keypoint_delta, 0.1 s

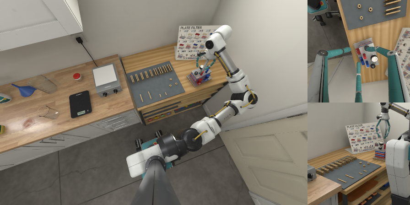R 363 741 560, 0 100 1, 38 -1 92, 59, tips 0 -36 199, 31 18 200, -31 18 199. Base. Camera 980, -1 93 36, 100 1 0

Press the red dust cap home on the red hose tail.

R482483486498500494501501503t500499499i500500499m500500500 B500500500
